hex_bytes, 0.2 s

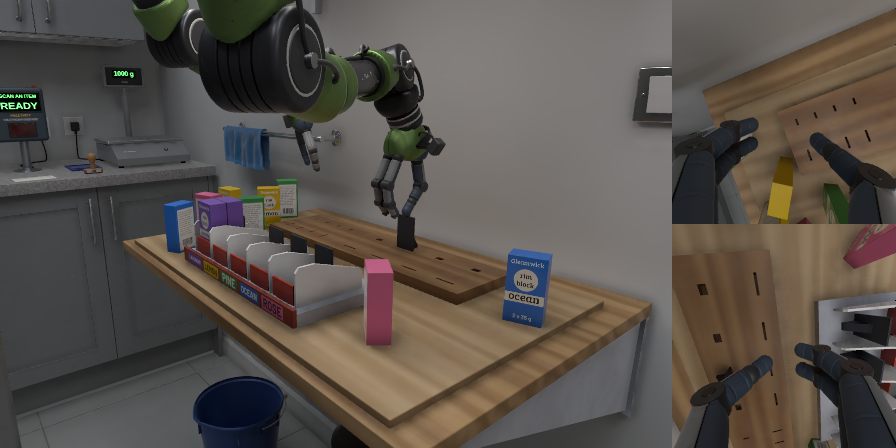R 112 190 851, -11 99 -9, -78 -14 -60, 24, tips 0 -21 145, 12 20 147, -12 19 146. L -58 157 1248, 25 95 17, 22 12 -97, 56, tips 0 37 145, 12 -36 147, -12 -36 147. Base. Camera 338, 0 25 97, 100 0 0

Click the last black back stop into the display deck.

9005A77B87F87F37E5D078008008008008008008008008008008008008008008008F1800800800800800800800800800800800800
